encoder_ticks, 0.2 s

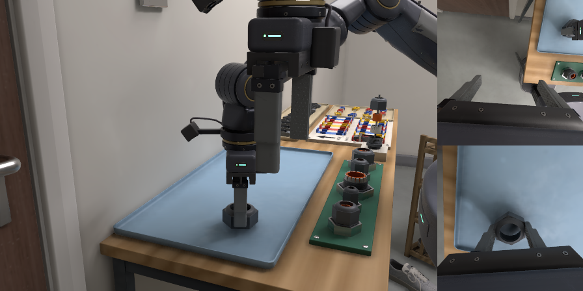R joints -40 73 6 57 -22 65 33, 473 197 851, 0 0 -100, 36 -93 0, 54. L joints -12 -1 -34 100 -20 75 -18, 341 413 1050, 0 0 -100, 0 -100 0, 110. Torso joints 490. Base. Camera 240 806 1164, 39 -88 -28, -91 -41 -1
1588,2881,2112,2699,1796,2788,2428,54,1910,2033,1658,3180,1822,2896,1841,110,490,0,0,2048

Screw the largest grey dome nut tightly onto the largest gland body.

1586,2841,2123,2716,1794,2814,2392,44,1910,2033,1658,3181,1822,2896,1841,110,490,0,0,2048
